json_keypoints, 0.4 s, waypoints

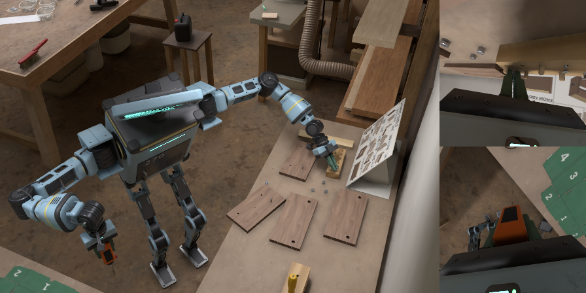R 406 -415 1004, 1 0 -100, 0 -100 0, 42. L 501 667 832, 72 1 -69, -1 100 0, 5. Base. Camera 1405 -533 2312, -62 39 -68, 57 82 -5
{"right": {"points": [404.6, -415.0, 1124.4, 405.6, -384.4, 1004.4, 405.7, -446.2, 1004.5]}, "left": {"points": [414.2, 665.8, 914.9, 501.0, 679.1, 832.1, 501.3, 654.5, 832.1]}, "base": [0.0, 0.0, 0.000]}

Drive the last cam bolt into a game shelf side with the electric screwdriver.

{"right": {"points": [404.5, -414.1, 1124.8, 405.7, -388.8, 1004.7, 405.8, -440.7, 1004.9]}, "left": {"points": [414.7, 669.8, 911.4, 500.1, 680.5, 827.3, 500.3, 660.5, 827.3]}, "base": [-0.2, 0.2, 0.000]}
